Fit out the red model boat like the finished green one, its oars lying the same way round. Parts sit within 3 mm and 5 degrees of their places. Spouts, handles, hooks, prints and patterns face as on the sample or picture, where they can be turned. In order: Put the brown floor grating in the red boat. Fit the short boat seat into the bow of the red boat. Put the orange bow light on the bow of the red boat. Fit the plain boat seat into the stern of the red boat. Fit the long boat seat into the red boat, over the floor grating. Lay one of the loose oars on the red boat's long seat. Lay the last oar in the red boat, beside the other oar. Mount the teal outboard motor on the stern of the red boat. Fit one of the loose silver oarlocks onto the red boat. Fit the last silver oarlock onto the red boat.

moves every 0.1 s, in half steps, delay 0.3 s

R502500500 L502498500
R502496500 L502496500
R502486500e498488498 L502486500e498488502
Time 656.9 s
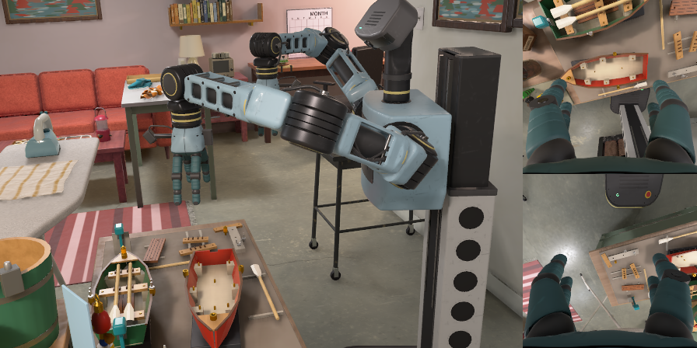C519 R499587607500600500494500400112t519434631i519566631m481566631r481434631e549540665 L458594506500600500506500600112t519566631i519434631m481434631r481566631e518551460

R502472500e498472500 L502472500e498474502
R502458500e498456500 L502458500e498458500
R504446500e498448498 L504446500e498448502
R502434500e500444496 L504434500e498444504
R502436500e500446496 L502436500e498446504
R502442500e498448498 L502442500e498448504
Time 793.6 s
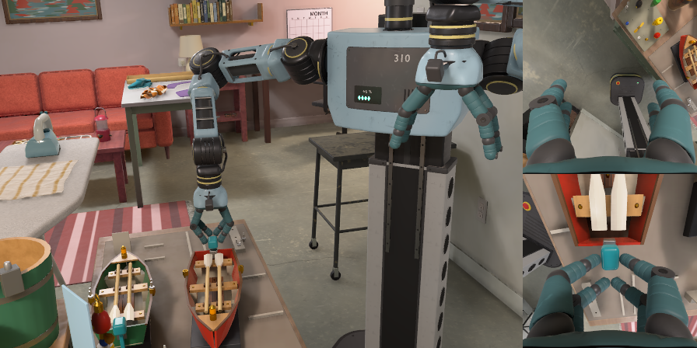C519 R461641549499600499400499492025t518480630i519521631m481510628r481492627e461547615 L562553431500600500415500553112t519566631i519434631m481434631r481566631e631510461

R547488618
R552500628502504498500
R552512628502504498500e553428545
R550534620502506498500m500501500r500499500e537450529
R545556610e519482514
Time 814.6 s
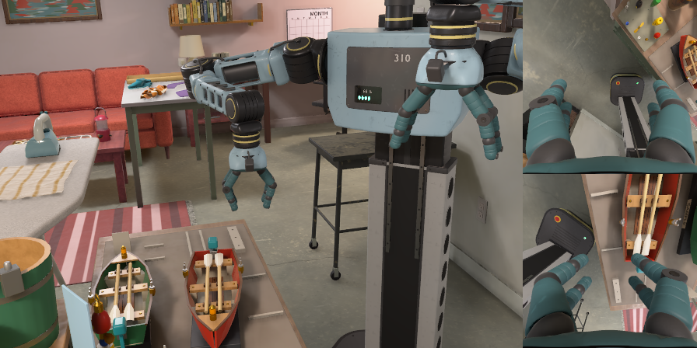C519 R486612529500600500400500491056t518464631i519536631m481536631r481464631e456551599 L562553431500600500415500553112t519566631i519434631m481434631r481566631e631510461

done
